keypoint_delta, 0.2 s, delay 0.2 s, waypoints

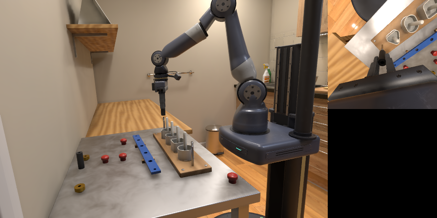R -15 180 964, 0 100 0, -14 0 -99, 20. Base. Camera 342, -1 20 98, 100 6 0

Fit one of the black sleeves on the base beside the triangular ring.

R500516499498499482504499521 B500500500
